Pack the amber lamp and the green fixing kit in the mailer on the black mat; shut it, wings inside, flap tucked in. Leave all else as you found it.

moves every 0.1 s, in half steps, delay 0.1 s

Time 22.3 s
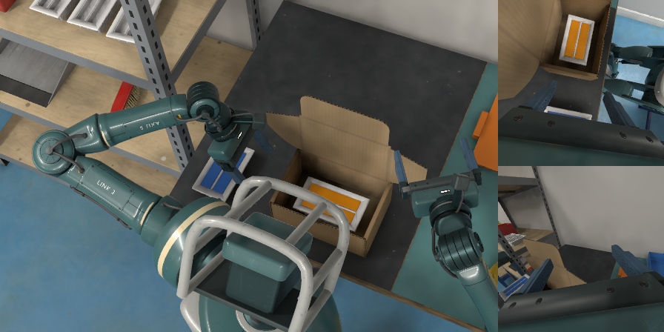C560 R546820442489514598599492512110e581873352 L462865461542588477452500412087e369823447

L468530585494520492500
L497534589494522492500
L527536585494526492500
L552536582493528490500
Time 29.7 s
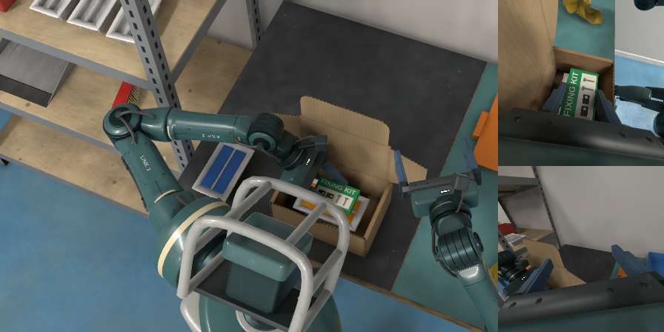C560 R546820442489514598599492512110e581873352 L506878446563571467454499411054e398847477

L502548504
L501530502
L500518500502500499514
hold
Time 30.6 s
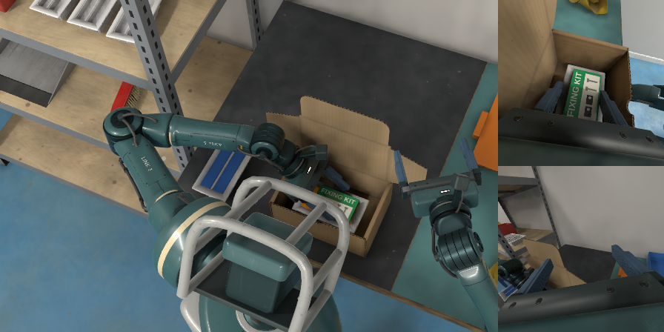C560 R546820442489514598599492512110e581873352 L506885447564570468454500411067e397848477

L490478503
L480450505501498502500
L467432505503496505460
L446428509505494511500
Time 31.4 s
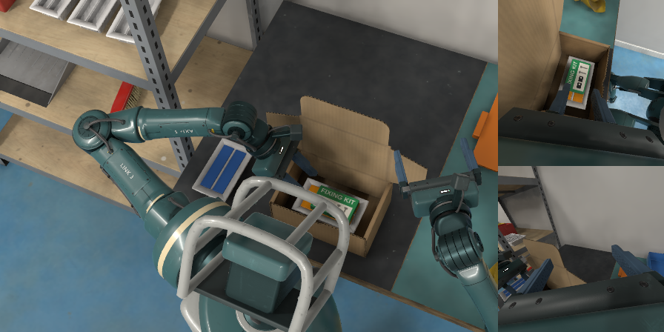C560 R546820442489514598599492512110e581873352 L487865450556579475459500409031e383836467

L470486503503502505500
L487496500
hold
hold
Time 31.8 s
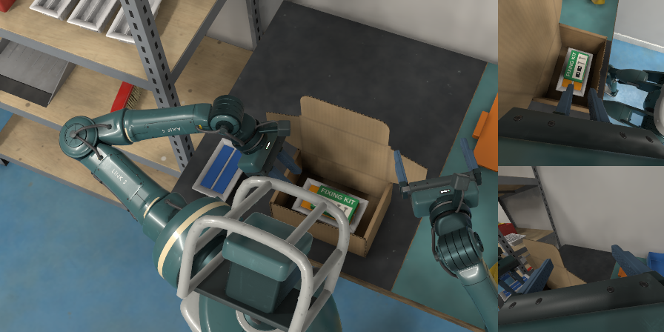C560 R546820442489514598599492512110e581873352 L483864450554581476458500409028e380835464

hold
B497500504
B488499516
B474497534
B462496551
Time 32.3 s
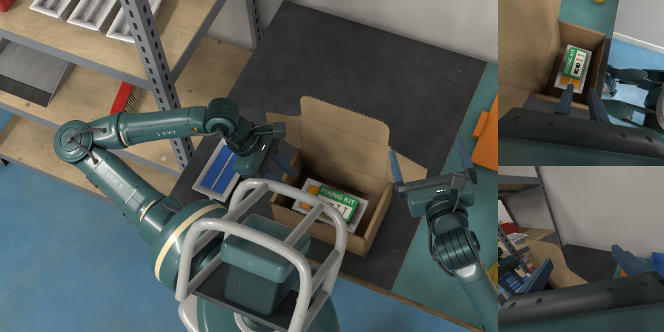C560 R540820442485514598598492516110e578873353 L476864448554581478462500407028e373835457

B453494562
B449494567
B450494566
B456495560
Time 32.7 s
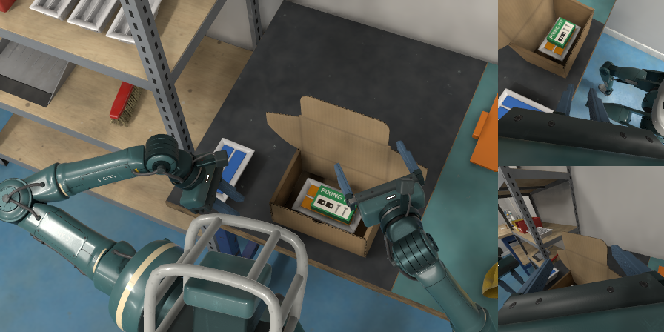C560 R510820438467514593594492534110e565873358 L447864431558581488480500402028e344835421

B465495549
B477497532
L502500502 B490499514
hold
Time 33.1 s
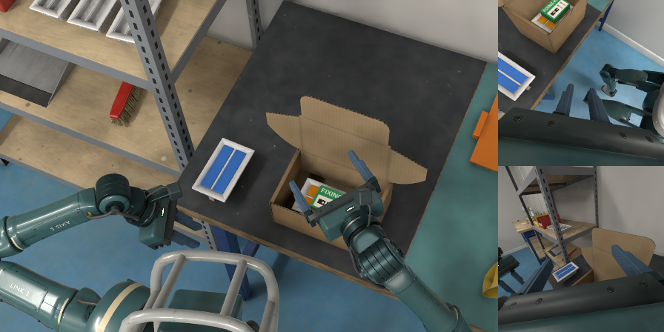C560 R495820433458514590590492543110e558873360 L433864420559581495490501400028e331835400

hold
hold
hold
hold
R510504503496498499460 L504498512
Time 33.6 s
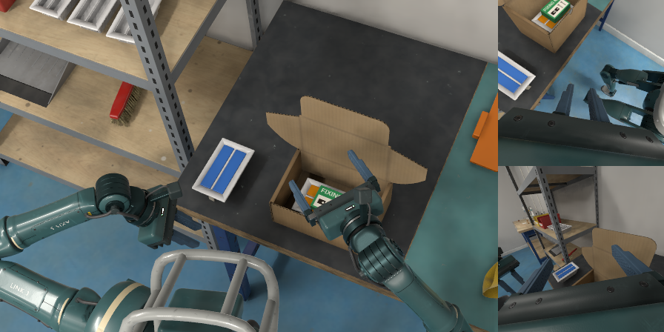C560 R496820434458514590590492543110e558873360 L434864421559581494490500401028e332835401

R525510507491496495460 L508494527500502500500
R552518515481492492460 L514490559500508500500
R575528521472488487460 L519486584500512500500
R588532525468484484460 L523484602500512500500
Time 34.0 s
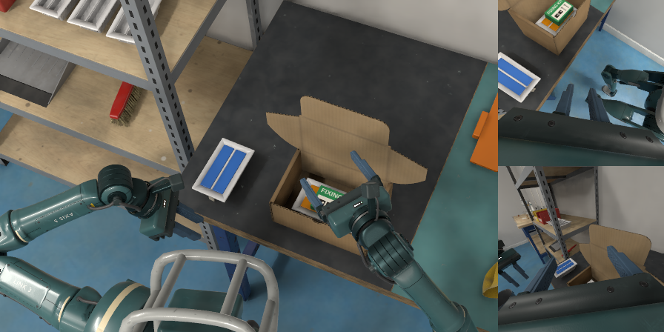C560 R503823436455524586588493548085e563869356 L436862429559581492486500401028e337839410

R588532525465478482460 L525484604500514500500
R586534523465474480460 L528484605500516500500
R585536521467474480465 L530484605500516502500
R583538520469472478500 L533484603502516502500e588510569
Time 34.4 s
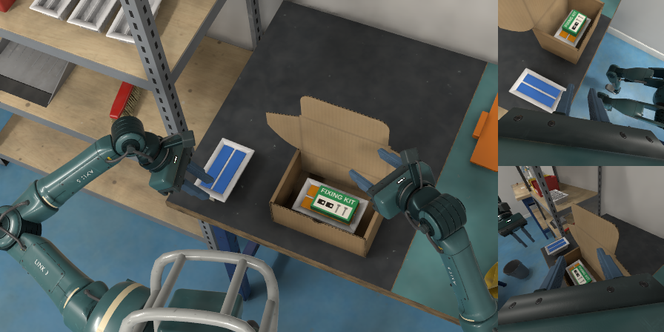C560 R522830441448550569578495563049e567859356 L441859451558580485476499403028e352846427

R583542518471470476500 L537484600502516502500e591496563
R581548516473468475500 L541486598502516504500
R579552516477470477500 L546486593502514504500
R574556513481470478500 L555486582502514504500
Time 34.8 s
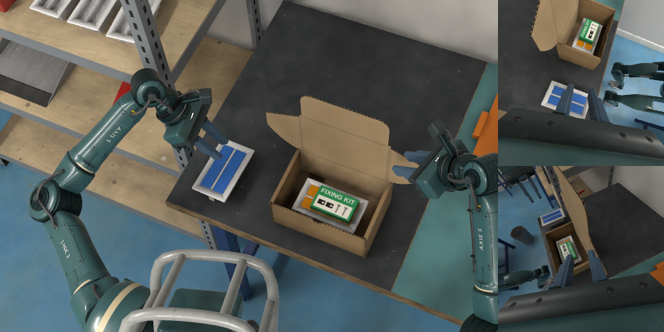C560 R539839444445571545562498579027e565848362 L449855471554581479464499407028e373844439

R566558508483472480500 L559486569502512504500
R555554503488476483500 L557488551502508504500
R540542501492484487500 L549490536502506502500
R524526499495490493500 L531494520
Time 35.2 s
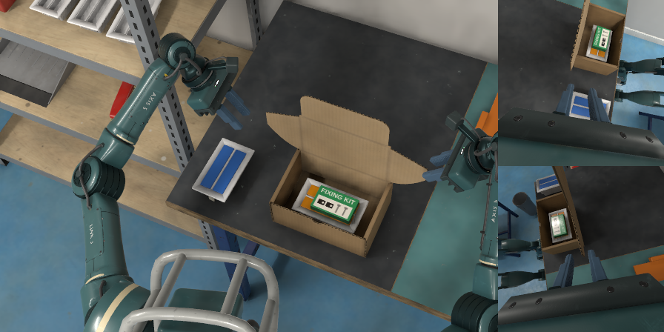C560 R552850446448581526545500589027e562841367 L461853484550583475457499410028e393838444

R510512501 L513496508
hold
L500498500502500500500
hold
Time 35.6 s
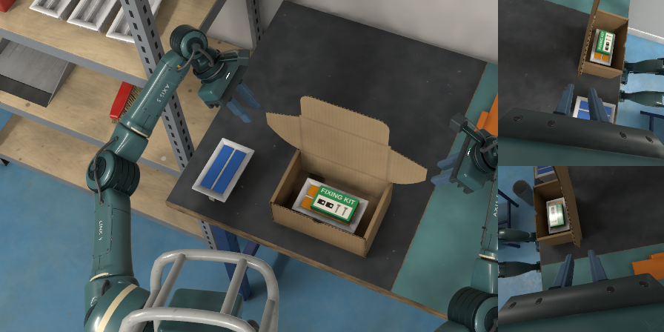C560 R554852446449583524543501590027e561840368 L464852486550583475456499410028e395837444

R502500500
hold
hold
L500500502
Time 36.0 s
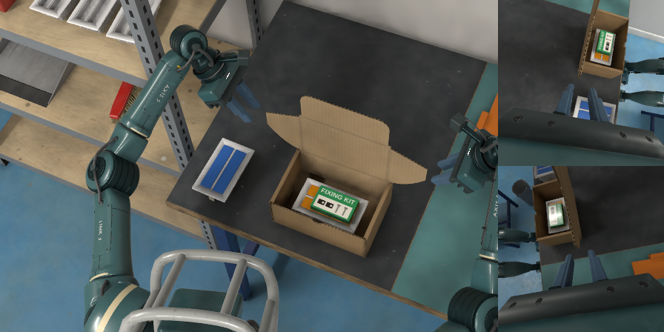C560 R554852446449583524543501590027e561840368 L464852486550583475456500410028e395837444

hold
L502500502
L502500500
hold
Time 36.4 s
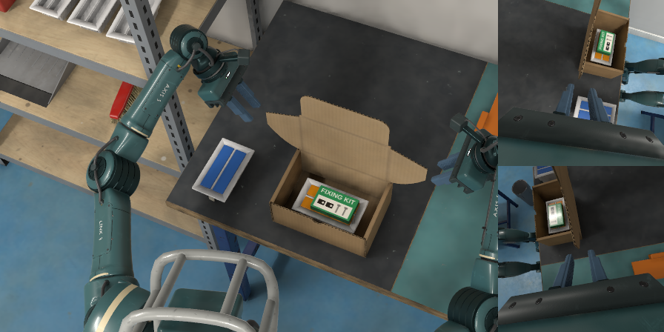C560 R554852446449583524543500590027e561840368 L464852486550583475456500410028e395837445

hold
R496506501 L506504501
R488514500500502500500e508514487 L516510500
R476526503500504500500 L530522496
R467536508 L539530491
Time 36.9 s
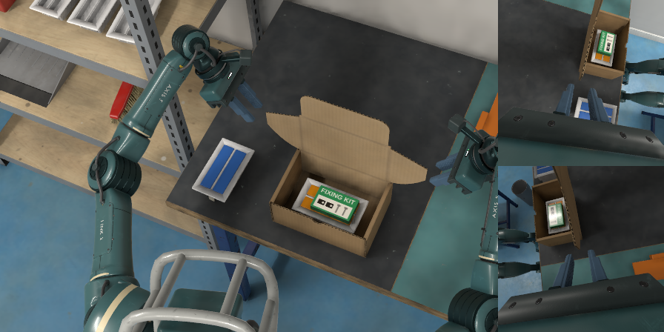C560 R552854446450583524544500590027e563843366 L466854486550583475456500410028e397838445

R464536515 L543536488
R470530514500500500472 L538534485500502500472
R481518509 L525524489
R490508503 L513512494
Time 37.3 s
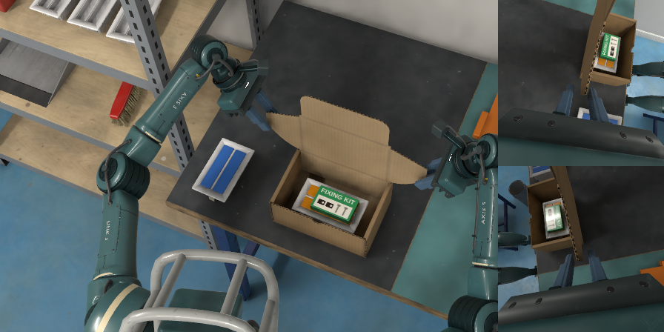C560 R545861448450583525545500590018e562847367 L474861483550583475455500411020e400841445

L506504497
hold
R500500500
hold
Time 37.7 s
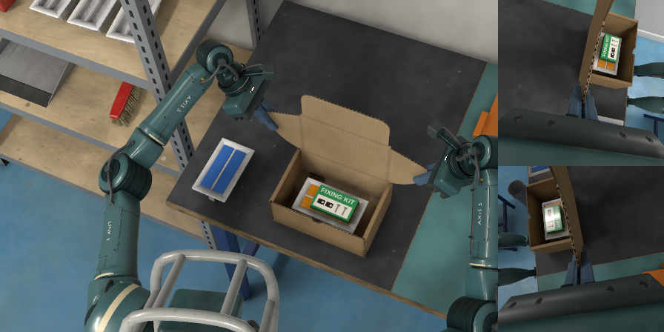C560 R545861449450583525545500589002e562848367 L475861483550583475455500411002e400841445

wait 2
R498500496500508500500 L499500496500490500500
R495500493500520500500 L497500490500480500500
R488500485500534498500 L496500482502466500500
R483500480502546500500 L495502476502454500500
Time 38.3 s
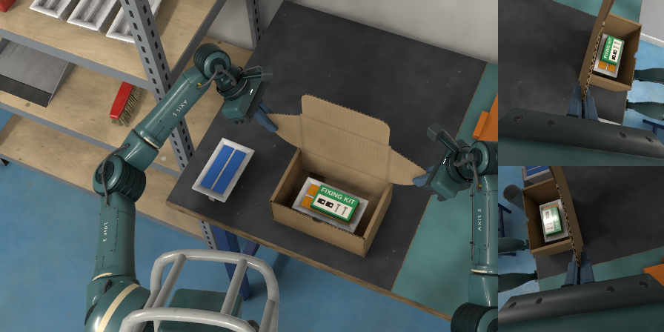C560 R544861447454583532556500583002e565851362 L475861481553583482468500405002e394844444

R479500477502552500500 L494502470502448498500
R475500477502554500500 L496502468502446498500
R473502481502554500500 L500502468502446498500
R474502483502556500500 L504502469504446498500
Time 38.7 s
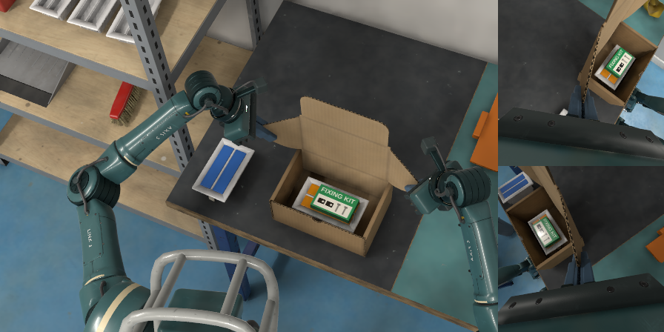C560 R539862442470582549583498555002e570856352 L474862475557582505506502400002e381846442

R472502485504554499500 L506502469503446496500
R470504488504554499500 L508502469505446495500
R470506490506554501500e491512509 L510504470505446495500
R469506492506554501500 L513506472505448493500
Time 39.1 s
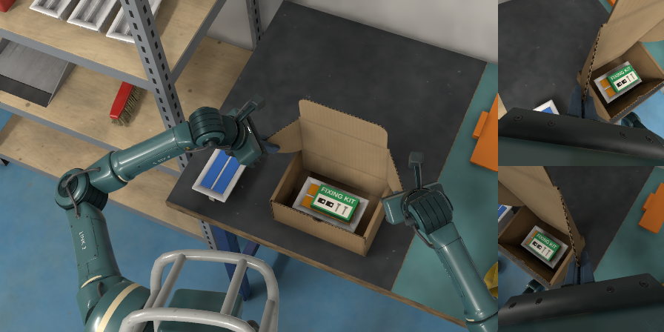C560 R533862440492579560598496518002e570859350 L475862468552580530545504411002e377846441

R469506496508554501500 L515506474505448491500
R469506498510554501500 L519506473507448491500
R470506500510554503500 L521506475507446489500
R470508502512552502500e472484546 L521506477508448487500
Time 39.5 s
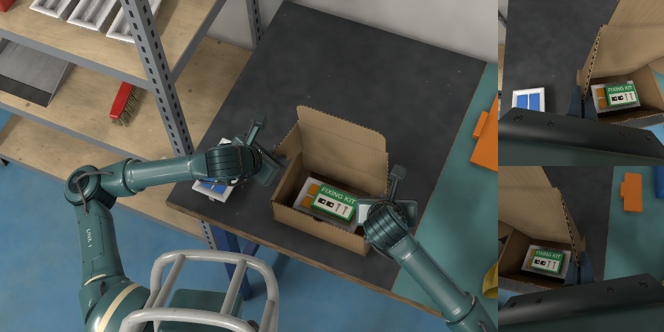C560 R527864439516574565598497479002e566860357 L478864463542575551575503434002e385847443

R472510504514546502500e486468534 L518510480510454487500
R478514501518536500500e493466523 L514514482516464486500
R485520496523520493500e504476503 L506520485522480485500
R491522491527506488500e511488489 L501522490528494486500
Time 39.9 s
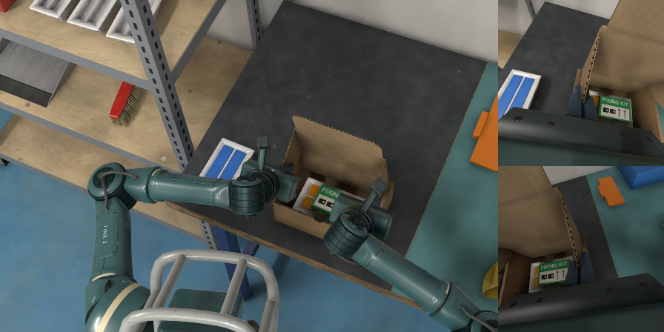C560 R523866439535564568589500454002e564855362 L481866459533565569590499457002e393850444

R495522491525500487500e518490482 L497522492529502488500
R495520493521498489500e514488486 L495522493525502491500
R495516495515498492500e511490491 L495516495517502494500
R498510496509498495500e505490495 L498512496512502496500
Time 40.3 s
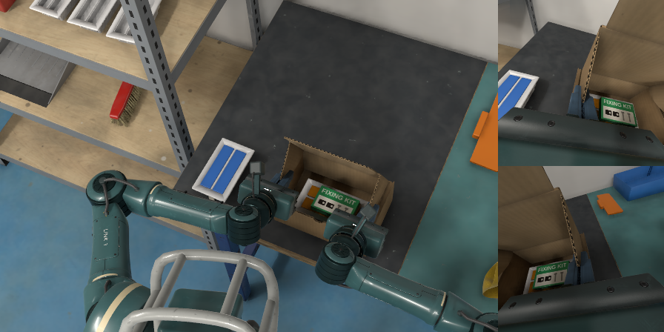C560 R522870437540548578589500454002e567853359 L480870458539549578590499456002e390855442

hold
hold
hold
R498500500498498500514
hold
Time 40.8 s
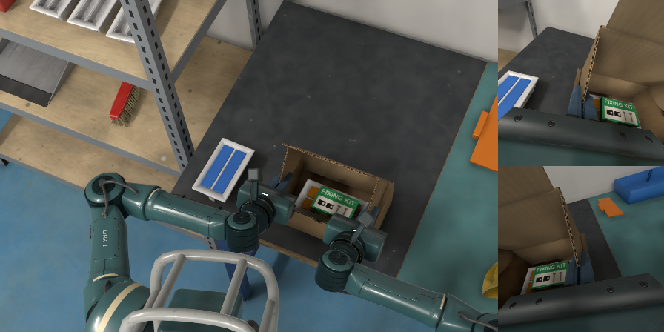C560 R522871437540546579589500455002e567852359 L480871458540547579589499455002e389855442

hold
hold
R499498494
R494496485496500502500e504486499
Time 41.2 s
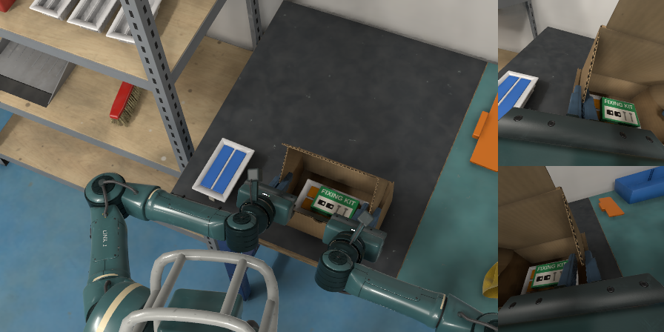C560 R522871437539547579590500456016e567852359 L480871458540546579589500455002e389855442

R486488470493500505500e502468504
R478480454489500505500e501446508
R479476448487494506500e513444492
R492472453488480504500e529456460
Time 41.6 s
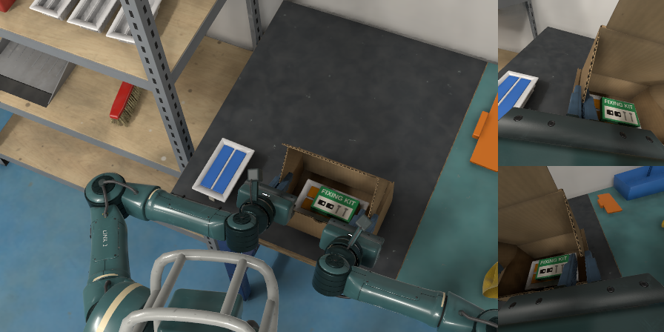C560 R518868430537552577590500456016e568843359 L480871458540546579589500455002e389855442

R509466461488466504500
R520462467490454503500 L500502502500500502500
R525460479490446501540e550492375 L500502502500502502500e500498500
R527456490492442501540 Le498496500
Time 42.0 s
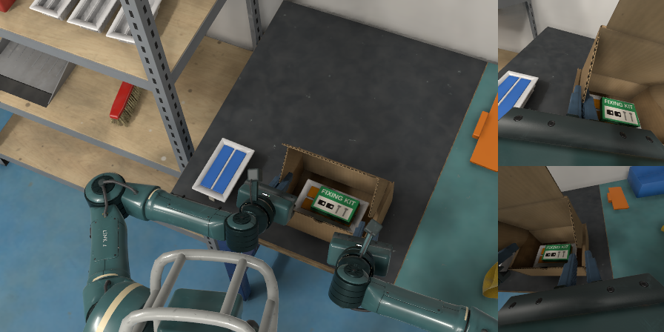C560 R520861422516559579598500481016e578838339 L480871458540546579589500455002e389855442

R527450503494442501540 L498502502501502504500
R525446509496442501540 L498502502501504504500
R524448513494440499500
R522446517496438499500
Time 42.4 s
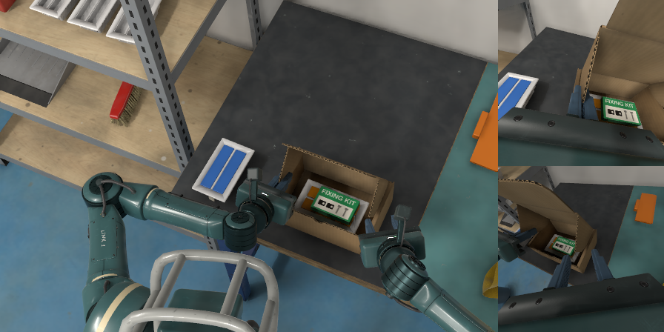C560 R525850422483563576598500522048e581836323 L480871458541547578588501453002e387854442

R522448527494440503500
R520450544493438505500
R515456557491440507500
R514460561493444509500
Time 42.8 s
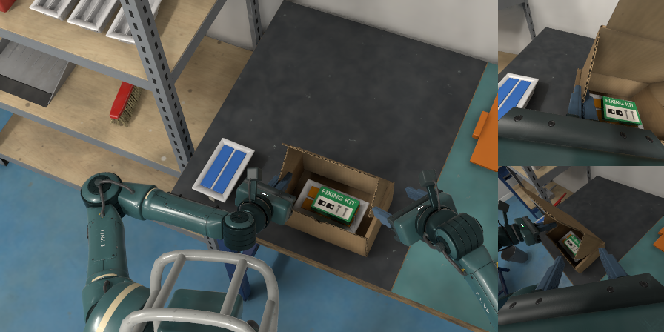C560 R530839429452565559579504561065e579835335 L480871458541547578588501453002e387854442

R514462561493450509500
R507466558493456507500
R499470555493460507500
R476482545497472504500
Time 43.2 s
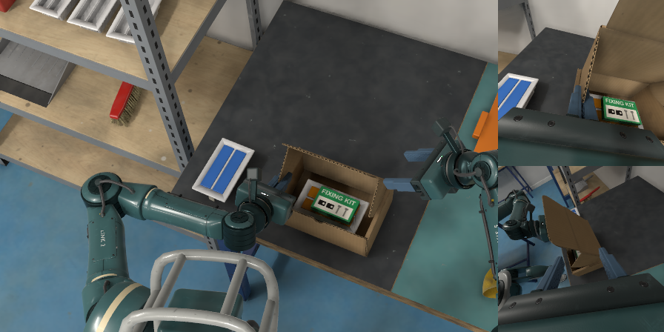C560 R532831441431564534553512584065e568830358 L480871458541547578588501453002e387854442

R446496537498488502500
R434508523
R440514506500500500500
R454522488
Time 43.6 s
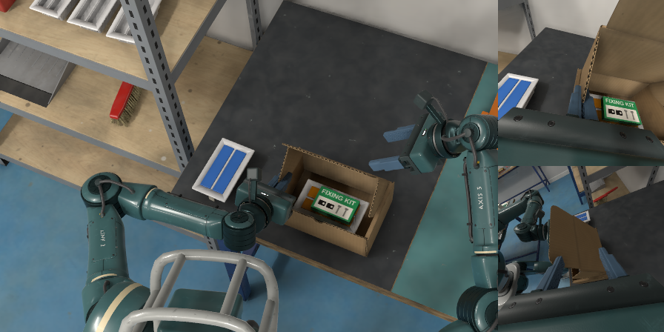C560 R521831447427564526544514589065e563830365 L480871458542546578588501453002e387854442

R469530476
R478538471
R482546472
R490552481
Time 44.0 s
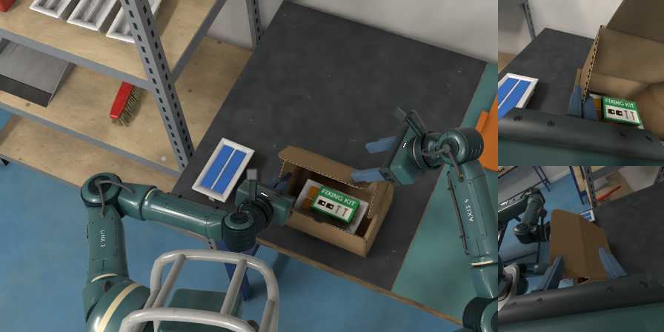C560 R515837443427563526544514589065e567836360 L480871458542546579588501453002e387855442

R495556491500500498500
R500558498
R505556505500500498495
R508550513
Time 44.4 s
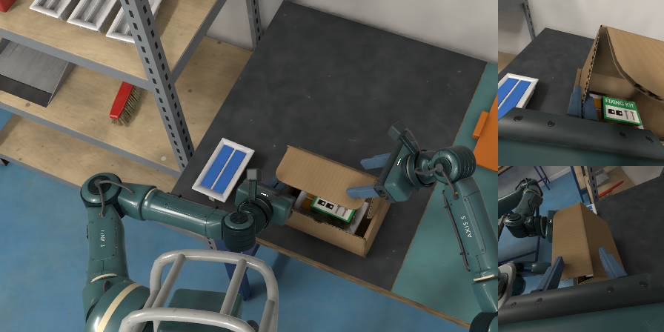C560 R514847441427563526544514589066e569841358 L480871458542546578588501452002e387855442

R510544519
R508540517
R508530513
hold
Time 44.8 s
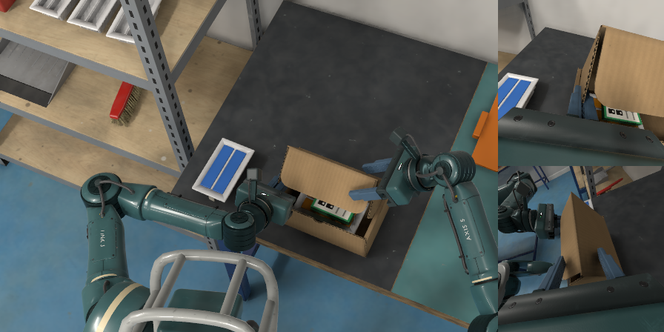C560 R515853444427563526544514589061e568844359 L480871458542547578588501453002e387854442

hold
R502510502
hold
hold
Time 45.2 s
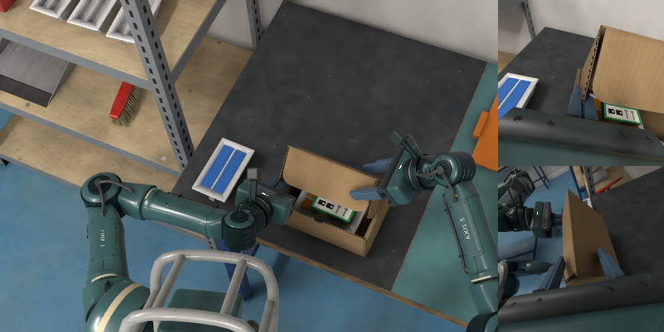C560 R515854444427563526544514589061e568844359 L480871458542547578588501452002e387854442

L500502500500500502512
hold
hold
L500500502
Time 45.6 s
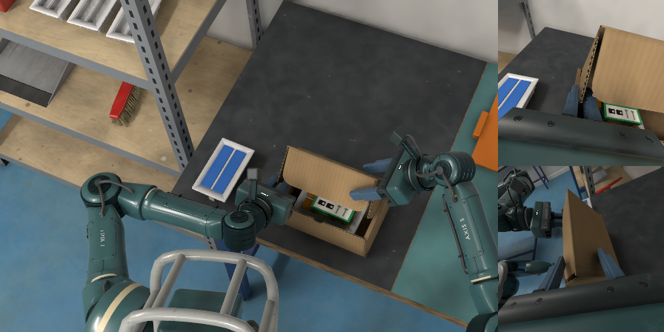C560 R515854444427563526544514589061e568844359 L480871458541547578588502452014e387854442

hold
L497498492
L491496481
L483494464498498498500
L474492453
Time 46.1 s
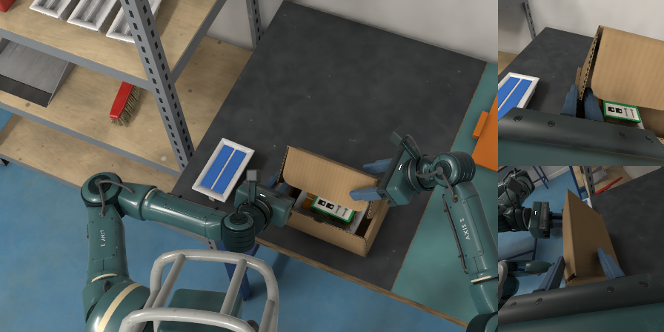C560 R515854444427563526544514589061e568844359 L478870455541547578588502453014e387855442

L463490462492508503500
L454488488483520510540
L445482513479532513540
L441474530482542514540
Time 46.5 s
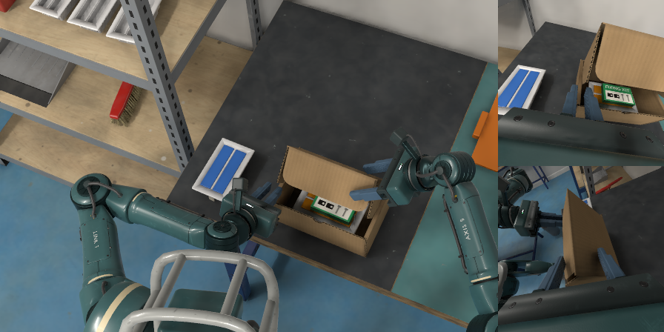C560 R515855444427563526544514589061e568844359 L470868449546555570583501445020e373850438

L439464540485550512540
L439458544489552509536
L448460537493546505500
L463470527494536503500
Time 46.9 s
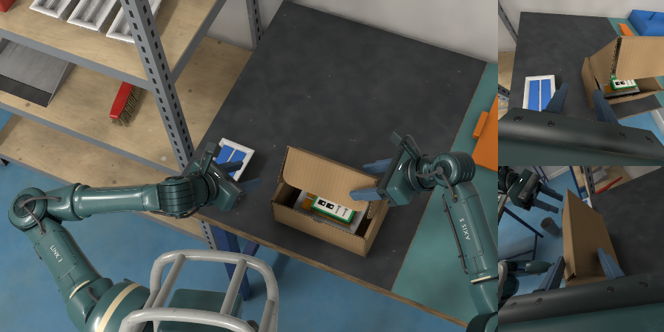C560 R515855444427563526544514589061e568844359 L458861458561564546560501420056e350842425

L480484515498520502500
L493494507500508502500
hold
hold
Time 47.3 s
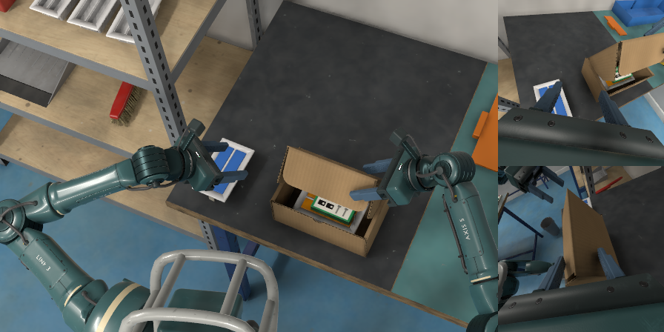C560 R515855444427563526544514589061e568844359 L454857460566565537549500413070e347841423

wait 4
L500502500
hold
hold
R500508498504500498495
R497512492511500493500
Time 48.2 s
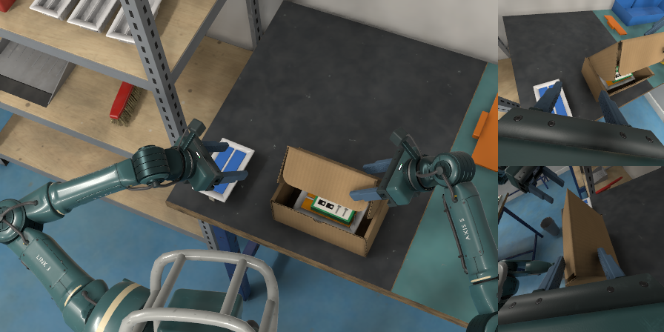C560 R515855444427563526544514589061e568844358 L454857460566566537549500413070e347841423

R494522487521502487500
R493528481526502485500
R493532479530500484500
R493534481532500482500
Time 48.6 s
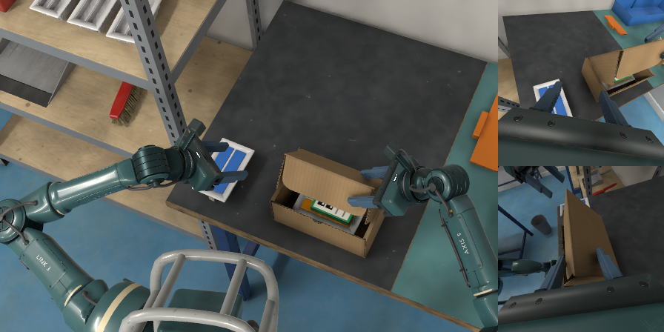C560 R514858441433564538545495589057e573847351 L454857460566566537549500413070e347841423

R494536483532500482500e519510457
R494538485530500482500
R496538486530500482500
R496538488526500485509
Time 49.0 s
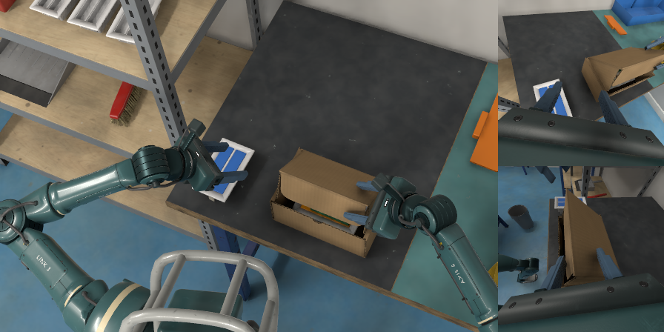C560 R512864438440561552543469585057e576850341 L454857460566566537549500413070e347841423

R499532490
R499526492498502500512
R497520492481502509500
R495518489470502514500
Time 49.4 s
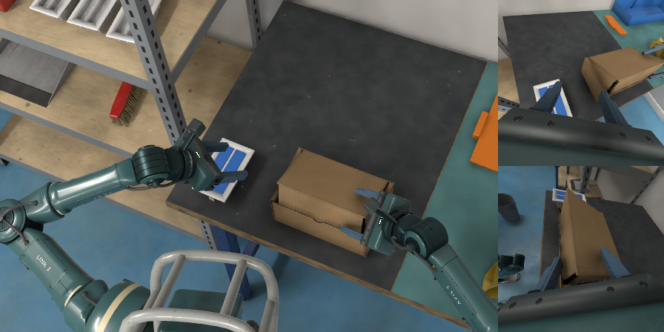C560 R511869436443559557542461582074e577852339 L454857460566566537549500413070e347841423

R494516487466502516500
R494516487468500516500
R497516490472500514500
R497516494475500511500
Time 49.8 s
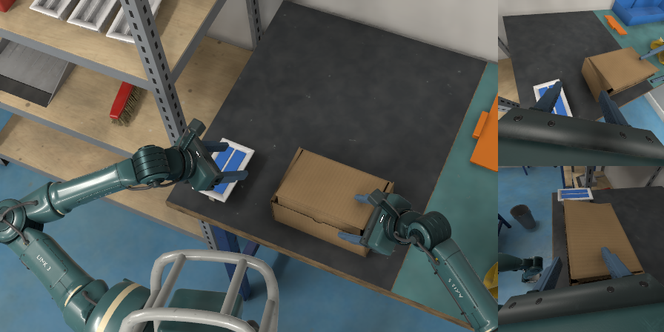C560 R510872433436563544545484588074e576853342 L454857460566566537549500413070e347841423

R499516496483500506500
R500514498488500504500
R500512500
R500510500496500502500
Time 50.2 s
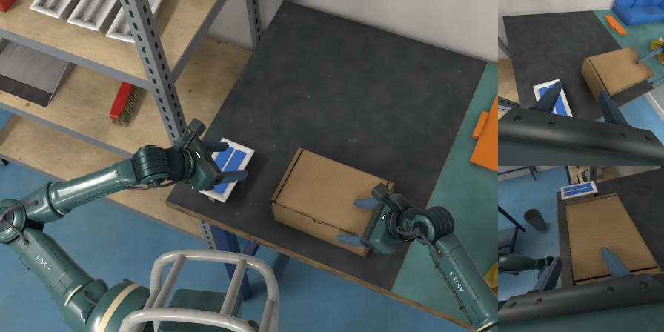C560 R509874432433564538546495589074e575853343 L454857460566566537549500413070e347841423

hold
hold
hold
R502498500
R506490499
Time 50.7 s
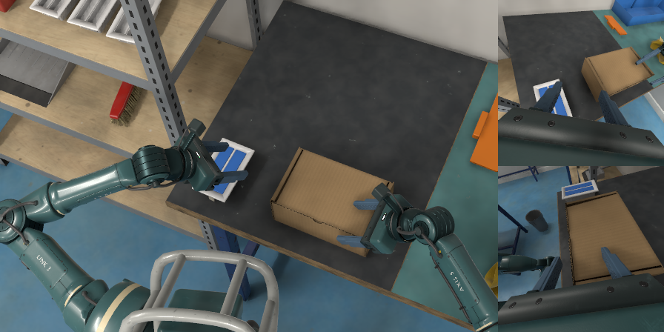C560 R509875432433564538546496589073e575854343 L454857460566566537549500413070e347841423

R512474496
R521460493500504500500
R539452487498512500500
R554452483498520500500
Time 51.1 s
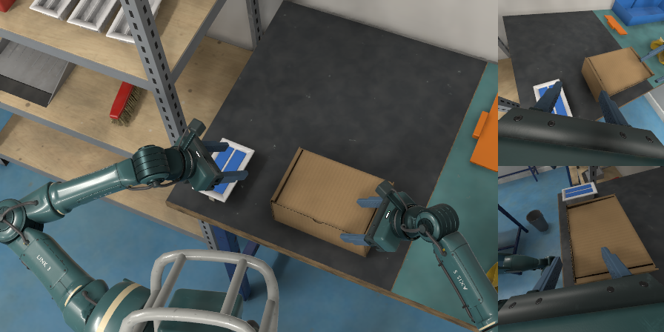C560 R512869431433564539548497588073e577850340 L454858460566566537549500413070e347841423

R566454479498524500500
R568454479498526502500
R568456479496526502500
R562460480496524502500
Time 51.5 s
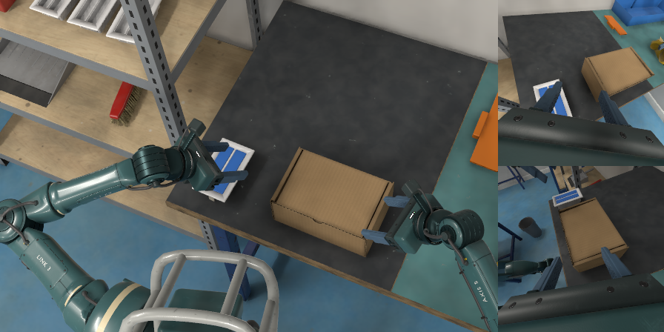C560 R526859427440564549562499578073e580846329 L454857460566566537549500413070e347841423

R545470486498518500500
R527484490500510500500
R512494496500504500500
hold
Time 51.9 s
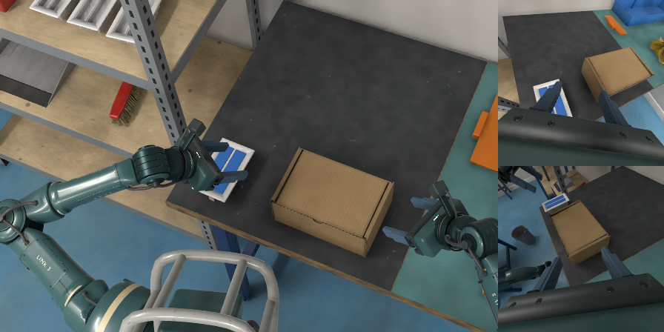C560 R534854424446564554571500571073e581844325 L454858460566566537549500413070e347841423

hold
hold
hold
hold
